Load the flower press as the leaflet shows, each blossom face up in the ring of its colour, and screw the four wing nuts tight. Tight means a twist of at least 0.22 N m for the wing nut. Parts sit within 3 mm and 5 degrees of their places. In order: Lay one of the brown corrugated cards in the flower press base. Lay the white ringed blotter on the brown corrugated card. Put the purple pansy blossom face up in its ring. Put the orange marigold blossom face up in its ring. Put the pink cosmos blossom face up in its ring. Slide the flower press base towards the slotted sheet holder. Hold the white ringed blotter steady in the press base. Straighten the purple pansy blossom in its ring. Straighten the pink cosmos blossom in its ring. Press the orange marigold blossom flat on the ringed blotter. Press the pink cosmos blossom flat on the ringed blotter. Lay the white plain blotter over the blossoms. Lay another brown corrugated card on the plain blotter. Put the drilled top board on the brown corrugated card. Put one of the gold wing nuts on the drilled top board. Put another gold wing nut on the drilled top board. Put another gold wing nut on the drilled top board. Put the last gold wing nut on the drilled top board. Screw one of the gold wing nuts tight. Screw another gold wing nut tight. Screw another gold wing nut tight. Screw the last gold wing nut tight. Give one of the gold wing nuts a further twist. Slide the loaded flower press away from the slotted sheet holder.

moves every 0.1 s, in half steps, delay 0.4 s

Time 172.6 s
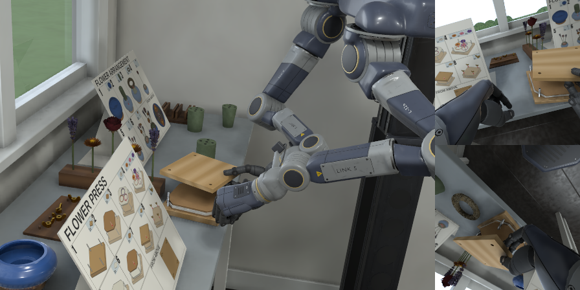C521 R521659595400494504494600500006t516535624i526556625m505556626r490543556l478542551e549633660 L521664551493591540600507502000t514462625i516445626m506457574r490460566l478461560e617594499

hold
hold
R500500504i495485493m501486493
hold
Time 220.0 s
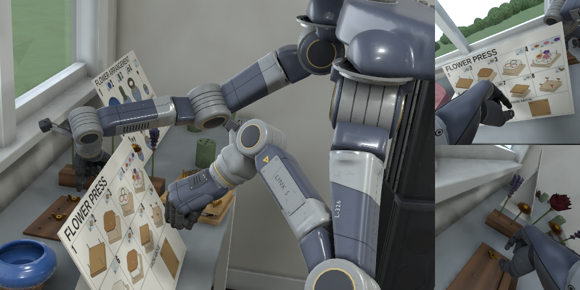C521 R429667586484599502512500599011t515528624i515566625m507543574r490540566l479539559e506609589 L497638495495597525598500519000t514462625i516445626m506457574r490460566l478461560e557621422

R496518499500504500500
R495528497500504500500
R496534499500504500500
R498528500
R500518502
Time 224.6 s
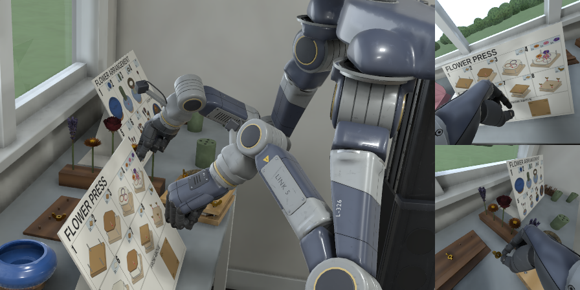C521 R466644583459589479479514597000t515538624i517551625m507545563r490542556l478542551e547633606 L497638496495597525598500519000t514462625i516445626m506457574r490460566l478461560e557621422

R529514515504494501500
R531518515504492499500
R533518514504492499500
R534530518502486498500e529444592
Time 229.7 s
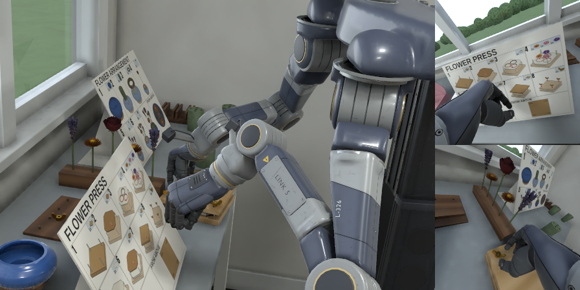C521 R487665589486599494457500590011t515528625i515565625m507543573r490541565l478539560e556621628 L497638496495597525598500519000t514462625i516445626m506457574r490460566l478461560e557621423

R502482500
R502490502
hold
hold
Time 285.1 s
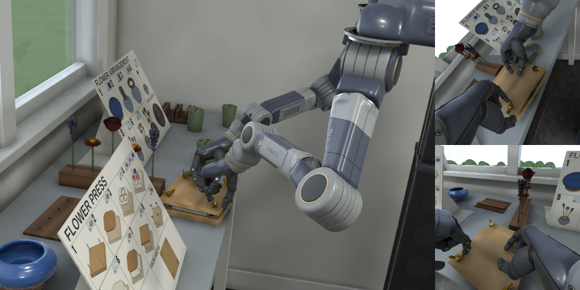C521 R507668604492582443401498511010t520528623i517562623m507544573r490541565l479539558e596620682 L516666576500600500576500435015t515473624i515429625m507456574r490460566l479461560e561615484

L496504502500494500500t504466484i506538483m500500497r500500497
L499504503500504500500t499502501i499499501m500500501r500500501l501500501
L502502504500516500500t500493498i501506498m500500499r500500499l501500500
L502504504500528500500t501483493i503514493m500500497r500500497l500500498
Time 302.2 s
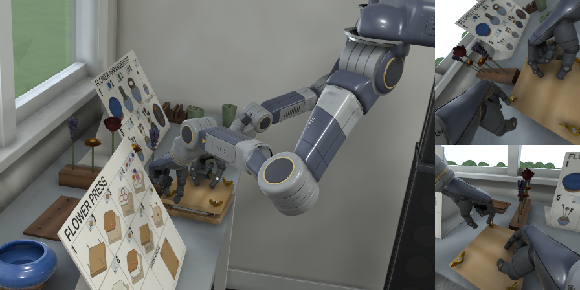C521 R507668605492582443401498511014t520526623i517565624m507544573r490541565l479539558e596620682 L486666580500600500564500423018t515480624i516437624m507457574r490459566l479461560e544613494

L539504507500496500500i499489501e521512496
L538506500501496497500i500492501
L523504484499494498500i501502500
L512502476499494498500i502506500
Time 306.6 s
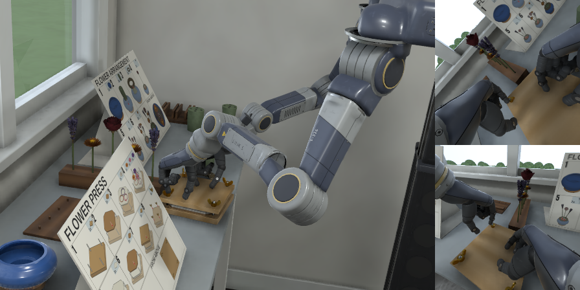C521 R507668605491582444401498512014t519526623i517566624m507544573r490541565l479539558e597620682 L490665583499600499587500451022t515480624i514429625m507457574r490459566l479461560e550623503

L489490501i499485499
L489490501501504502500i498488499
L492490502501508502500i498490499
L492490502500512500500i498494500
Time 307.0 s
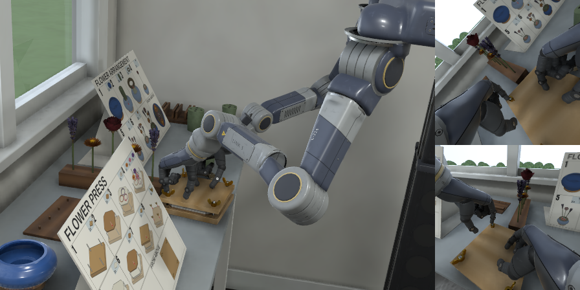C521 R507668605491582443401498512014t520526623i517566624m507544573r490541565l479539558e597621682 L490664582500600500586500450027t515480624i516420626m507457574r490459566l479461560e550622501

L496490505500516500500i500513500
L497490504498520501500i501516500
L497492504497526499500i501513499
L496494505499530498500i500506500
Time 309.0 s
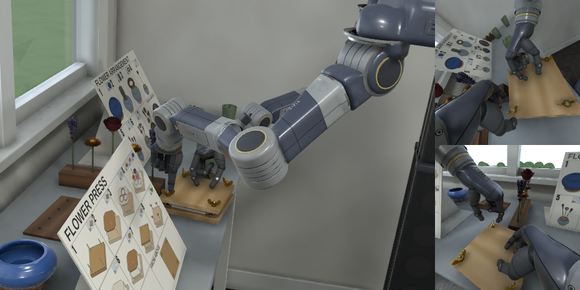C521 R507668605492582443401498511014t520525623i517566624m507544573r490541565l479539558e597621682 L485661587499600494508494400023t515479624i515427625m507457574r490459566l479461560e529604500

hold
hold
L500500500500494500500
L499500503503488501500
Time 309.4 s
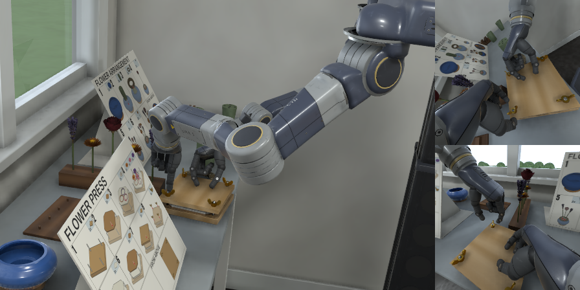C521 R507668605492582443401498511014t520525623i517566624m507544573r490541565l479539558e597620682 L485661587499600494501494400023t515479624i515427625m507457574r490459566l479461560e528602502

L497502504504478500500
L496502505504470500500
L496500502504466500500
L498500501504464500500e515508485
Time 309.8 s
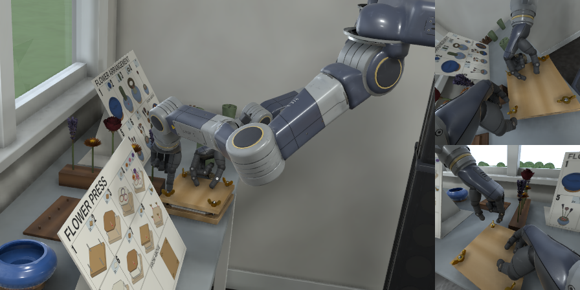C521 R507668605492582443401498511014t520525623i517566624m507544573r490541565l479539558e597620682 L485661587499600494505494400023t515479624i515427625m507457574r490459566l479461560e528603502

L498500501504462500500
L500500500504462500500
L500500500502462499500
L499500498502462499500
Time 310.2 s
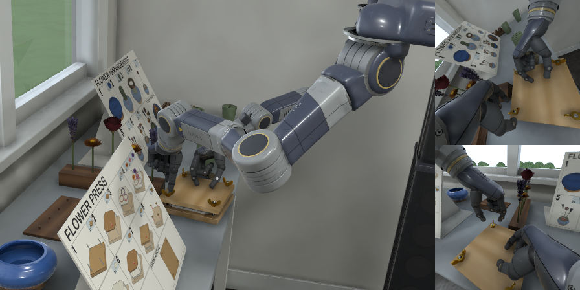C521 R507668605492582443401498511014t520525623i517566624m507544573r490541565l479539558e597620682 L484661588500600498527498404023t515479624i515427625m507457574r490459566l479461560e531605500

L499500498502462499500
L499500498501462497500
L500500500501462497500
L500502500499464498500
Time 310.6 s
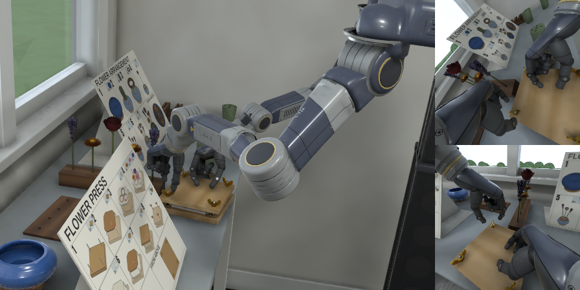C521 R507668605492582443401498511014t520525623i517566624m507544573r490541565l479539558e597621682 L484661588501600500553500415023t515479624i515427625m507457574r490459566l479461560e535608498

L500502500499464498500e507518519
L500500500501462497500
L500500500501462497500
L500500500499462498500
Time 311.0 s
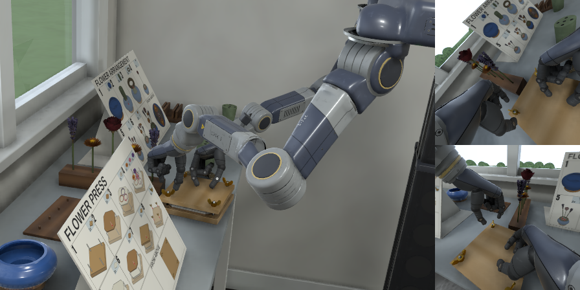C521 R507668605492582443401498511014t520525623i517566624m507544573r490541565l479539558e597621682 L484661588502600502575500434023t515479624i515427625m507457574r490459566l479461560e539614500

L500500500499464498500
L500502500499464498500
L499502498499462498500e496508527
L499504498499462498500
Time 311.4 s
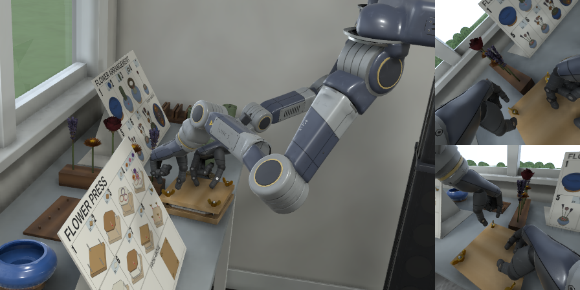C521 R507668605492582443401498511014t520525623i517566624m507544573r490541565l479539558e597620682 L484661588503600502590498457023t515479624i515427625m507457574r490459566l479461560e541618504

L500504500499462498500
L502502499499462498500
L501502497500464500500
L499502498500464500500e490502528
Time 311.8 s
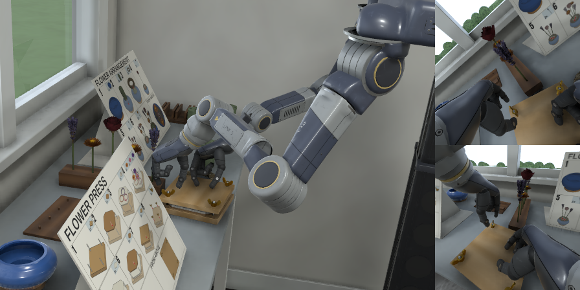C521 R507668605492582443401498511014t520525623i517566624m507544573r490541565l479539558e597620682 L484661588504600503599497484023t515479624i515427625m507457574r490459566l479461560e542621510

L500504500499462498500
L500504500501462497500
L501502497502464499500
L501502497500464500500
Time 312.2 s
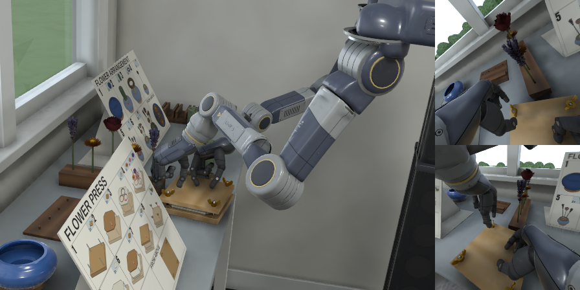C521 R507668605492582443401498511014t520525623i517566624m507544573r490541565l479539558e597620682 L484662588504600505599496513023t515479624i515427625m507457574r490459566l479461560e541623517

L499502498499462498500
L500502500501462497500e484492531
L502502499502464499500
L501502497500464500500
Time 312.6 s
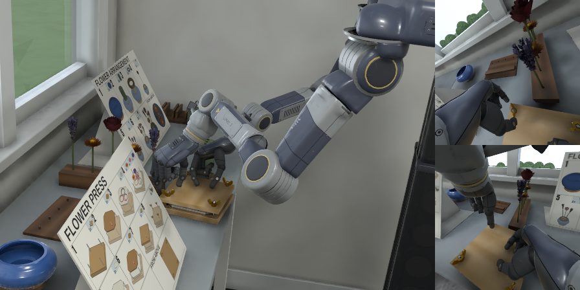C521 R507668605492582443401498511014t520525623i517566624m507544573r490541565l479539558e597620682 L484663588503600506592495540023t515479624i515427625m507457574r490459566l479461560e539623523

L501504497499464498500
L499502498501466497500
L500502500502476499500
L500500500500484500500
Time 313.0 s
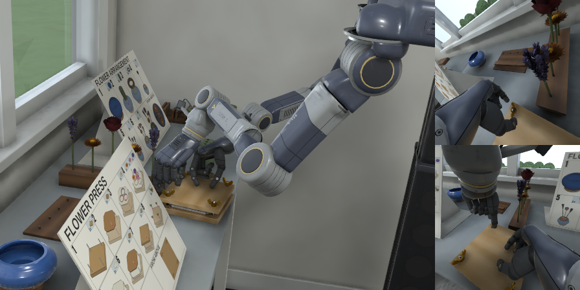C521 R507668605492582443401498511014t520525623i517566624m507544573r490541565l479539558e597620682 L484663588502600508577493564023t515479624i515427625m507457574r490459566l479461560e537622530

L499500498
hold
hold
Lt500496500i500504500
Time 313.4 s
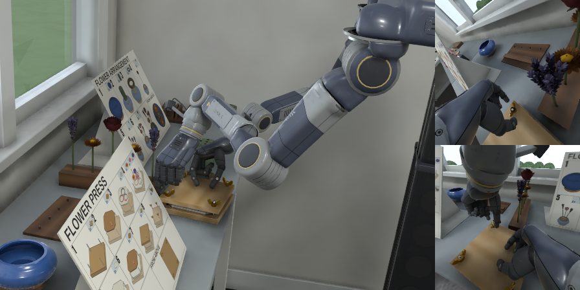C521 R507668605492582443401498511014t520525623i517566624m507544573r490541565l479539558e597620682 L484664588501600508561492579023t515479624i515427625m507457574r490459566l479461560e535622535

L501502497t500493500i500508500
L501506497500498500500t501490498i501510498m500500499r500500499l500500499
L500508500t500498500i500502500m500500501r500501500l500500499
L500506500t500498500i500503500l501500500
L499506498i500501501l500500501
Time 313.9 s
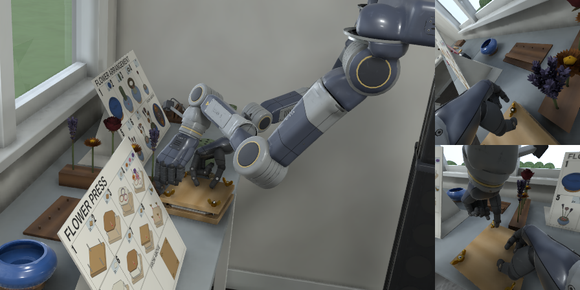C521 R507668605492582443401498511014t520525623i517566624m507544573r490541565l479539558e597621682 L484663588501600508559493580022t515479624i515428625m507457574r490459566l479461560e535621536

L499508498t500497500i500503500
L499508498502498499500t501492498i501508498m500500499r500500499l500500499
L499506498t502477492i503523491m500500497r500500497l500500497
L499506498500500500500t500497499i500503499m499500500r500500499l501500500
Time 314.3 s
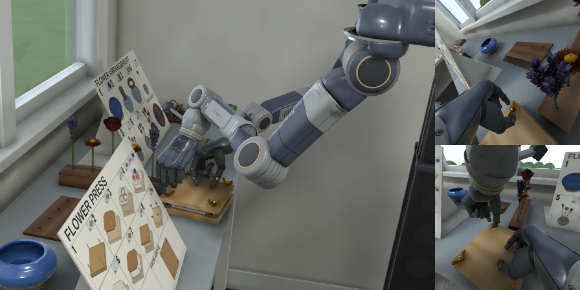C521 R507668605492582443401498511014t520525623i517566624m507544573r490541565l479539558e597621682 L484665588501600508559493581012t515473624i515434625m507457574r490460566l479461559e535622537

L500504500500508500500t500492498i501508498m500500498r500499498l500500499
L501504502500518500500i501507498m500500497r500500497l501500497
L501504502498528501500t499499500i500503499l501500497e501502477
L499504503498536501500t499500500m500500497r500500497l501499498
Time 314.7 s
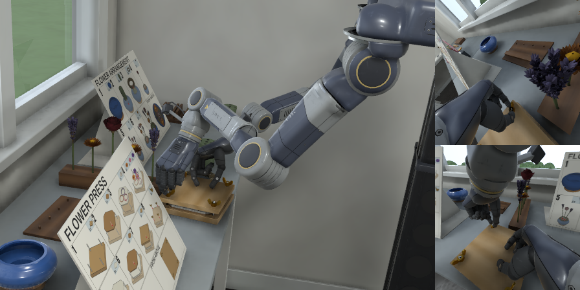C521 R507668605492582443401498511014t520525623i517566624m507544573r490541565l479539558e597621682 L484666587501600509558492581000t516463622i516444623m507457573r490460565l479461559e536622537

L498504501500540500500i500502500m500500497r500500497l500500498
L500504500500540500500t498502502i500500501m500500497l500500498
L501504502498540501500t498504502i500499501m500500497r500499498l500499498
L501504502498540501500i500498501m500499498
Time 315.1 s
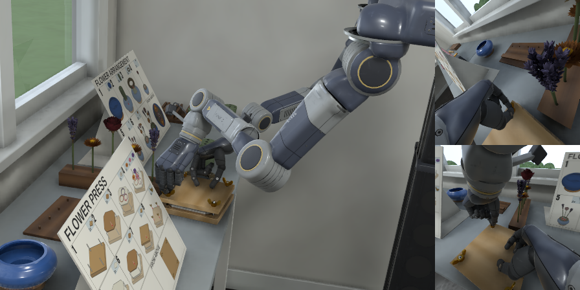C521 R507668605492582443401498511014t520525623i517566624m507544573r490541565l479539558e597620682 L484666587502600508567493574000t517459621i517446623m507457570r490460562l479461556e536622534

L501506502500540500500m500499500r499498500l500499500e510502468
L501506502500538500500t497506502i499497501m500500503r499500503l500501502
L501506502501538502500m500501504r500500504l500501504
L504506503501540502500t497506502m500501504r500501504
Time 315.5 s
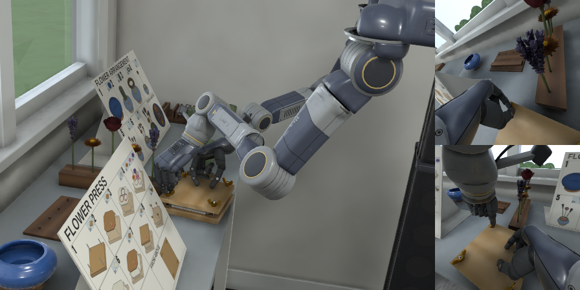C521 R507668605492582443401498511014t520525623i517566624m507544573r490541565l479539558e597621682 L484666587503600506585494552000t518460622i516445624m507456567r491460559l479460554e538624527

L503506501500540500500m500500503l500500503
L503506501500540500500e508496467
L503504501500540500500
L503504501500540500500
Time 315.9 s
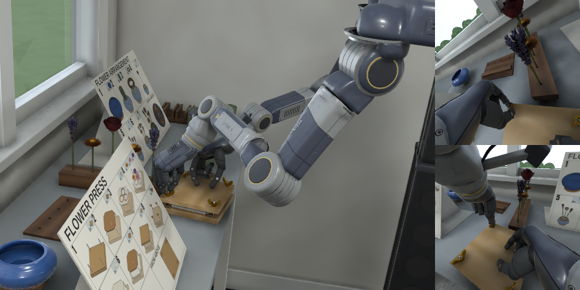C521 R507668605492582443401498511014t520525623i517566624m507544573r490541565l479539558e597620682 L484666587504600505596495526000t518461623i516441625m507456569r490459561l478460555e541624521

L504504500501540502500t497506501i500498500m499500501r500500501
L504504500501540502500e502488470
L503504501500538500500
L501502502500538500500
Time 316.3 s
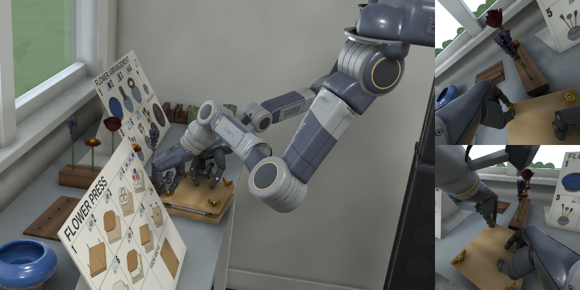C521 R507668605492582443401498511014t520525623i517566624m507544573r490541565l479539558e597620682 L483666588504600504600496498000t518463623i516440625m507456572r490460564l478460558e542623514

L503502501501540502500
L503502501501540502500
L503502501501538502500
L503500501501538502500e484472477
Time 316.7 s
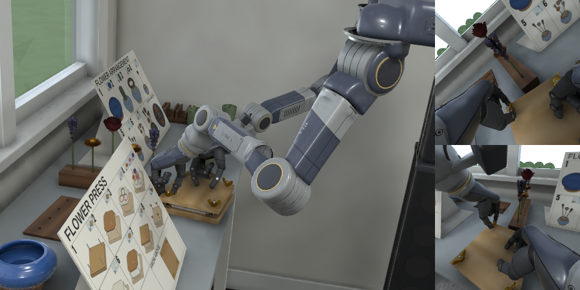C521 R507668605492582443401498511014t520525623i517566624m507544573r490541565l479539558e597620682 L484667587504600502595497470006t519467624i515438625m506456573r490460564l478460558e543621508

L504500503501532502500
L502502504501522502500
L504502503500512500500
L503500501
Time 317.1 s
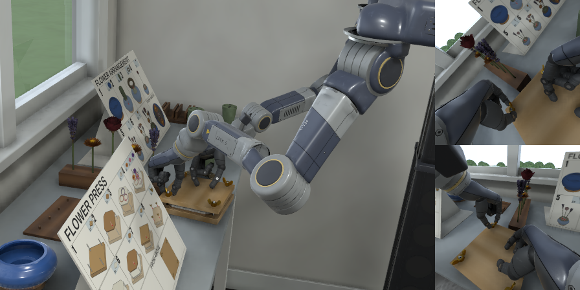C521 R507668605492582443401498511014t520525623i517566624m507544573r490541565l479539558e597620682 L484667587503600501583498444006t520468624i515437626m506456573r490460564l478460558e541617503

hold
hold
L504502503500508500500
L504502503500518500500
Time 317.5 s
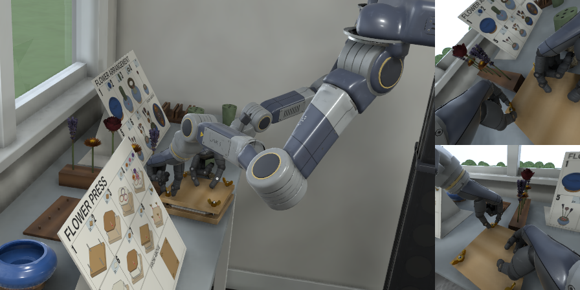C521 R507668605492582443401498511015t520525623i517566624m507544573r490541565l479539558e597620682 L484667587502600501572499431007t519468624i515437626m506456573r490460564l478460558e539613500

L504502503500528500500
L504502503498536501500e477470490
L504502503498538501500
L504502503498538501500
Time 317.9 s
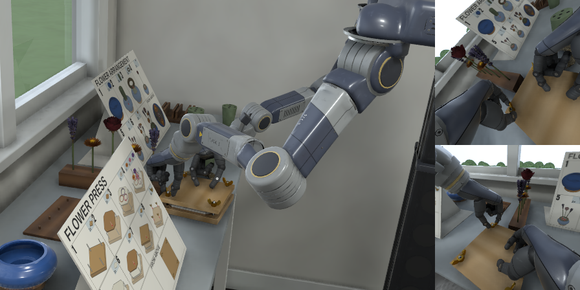C521 R507668605492582443401498511015t520525623i517566624m507544573r490541565l479539558e597620682 L484667587501600501569499428007t519468624i515437626m506456573r490460564l478460558e539613500

L504502503498538501500
L504502503497538499500
L504502503495538498500e475480513
L504502503495538498500
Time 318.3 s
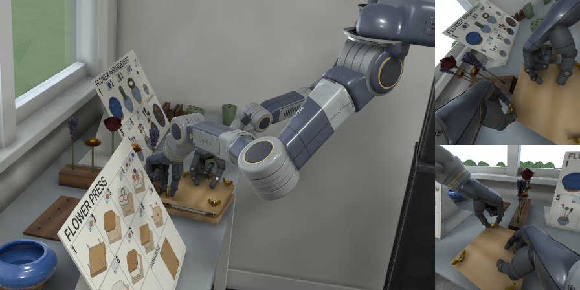C521 R507668605492582443401498511015t520525623i517566624m507544573r490541565l479539558e597620682 L484667587500600499549499413007t520468624i515437626m506456573r490460564l478460558e534607498

L505502502495538498500
L505502502495540498500
L505502502495540498500
L505502502494540497500
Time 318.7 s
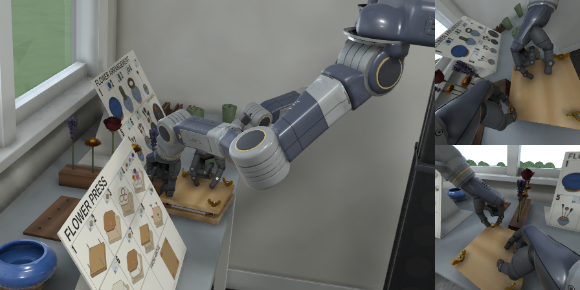C521 R507668605492582443401498511015t520525623i517566624m507544573r490541565l479539558e597620682 L484667588500600497523497403007t520468625i515437626m506456573r490460564l478460558e530603499

L507502501494538497500
L506502499495538498500e477484530
L506502499496540497500
L506502499496540497500
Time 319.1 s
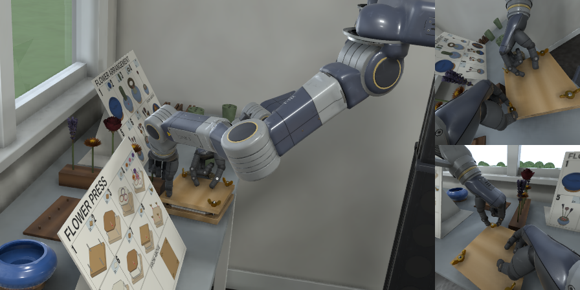C521 R507668605492582443401498511015t520525623i517566624m507544573r490541565l479539558e597620682 L483667588499600494496494400007t521469625i515437626m506456573r490460564l478460558e526601504

L506500499497540499500
L506502499497538499500
L505502497497532499500
L505502497497524499500
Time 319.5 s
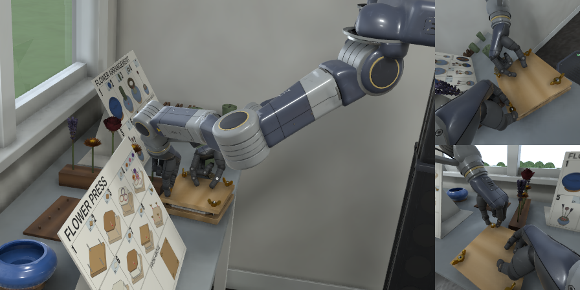C521 R507668605492582443401498511015t520525623i517566624m507544573r490541565l479539558e597620682 L484667588498600492469492405008t522469625i515437625m506456573r490460564l478460558e521599510

L505502497497514499500
hold
hold
L504502495499510498500
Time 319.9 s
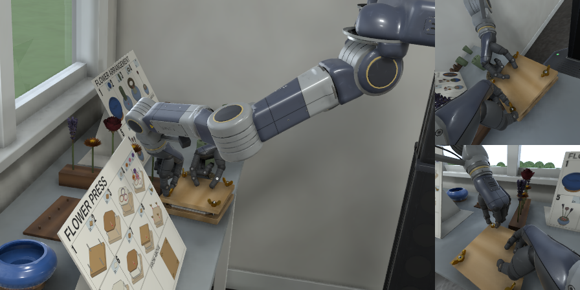C521 R507668605492582443401498511015t520525623i517566624m507544573r490541565l479539558e597620682 L484667588495600492447491415008t523469625i515437625m506456573r490460564l478460558e519597516

L504502495497518499500
L507502496497526499500
L506502495497530499500
L504502495497528499500
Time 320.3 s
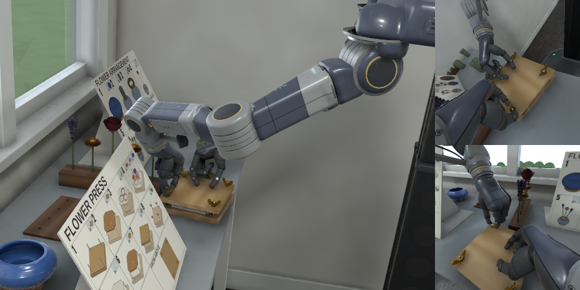C521 R507668605492582443401498511015t520525623i517566624m507544573r490541565l479539558e597620682 L484667588495600492444491417008t523469625i515437625m506456573r490460564l478460558e518597517

L506502495496522500500e489488522
hold
L506502495497506499500
hold
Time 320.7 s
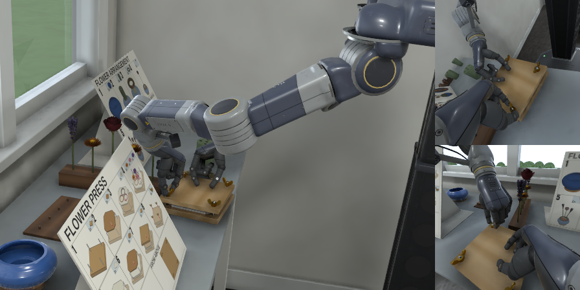C521 R507668605492582443401498511015t520525623i517565624m507544573r490541565l479539558e597620682 L484667589494600493431491428008t524469625i515437625m506456573r490460564l478460558e517596521

hold
L505502493497498499500t492500500i500499500
L503502494497490499500t491504500i500495500m500500501r500500501l501501501
L504500495497480499500t491508500i500491500
L504500495497470499500t492510500i500490500m500500501r500500501
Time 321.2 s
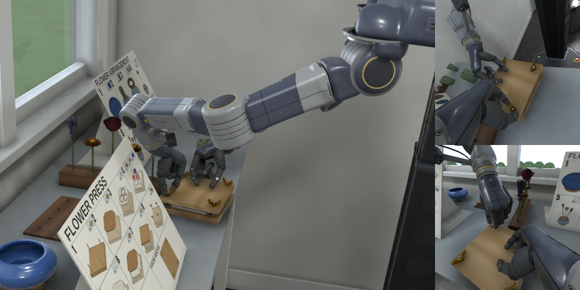C521 R507668605492582443401498511015t520525623i517566624m507544573r490541565l479539558e597621682 L484667589493600493426490433008t524469625i515437625m506456573r490460564l478460558e516595523

L503500496499466498500t492510499i500491500r500500501
L498498496500464500500t495507499i500496500
L497494499500462500500t499502500i500499500e510502468
L500486500500462500500t501499500
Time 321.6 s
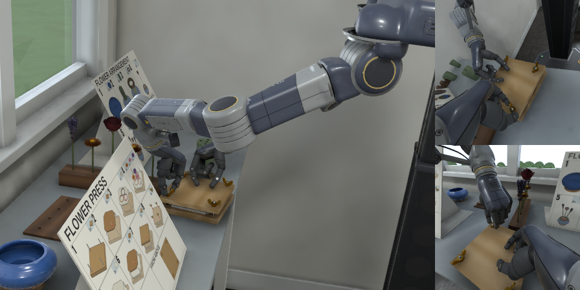C521 R507668605492582443401498511015t520525623i517566624m507544573r490541565l479539558e597621682 L484667588494600492432490427012t522472625i515434625m506456574r490460565l479461559e516596521

L502476499501464497500
L504470498502464495500
L505472497503466492500
L510478497504468487500
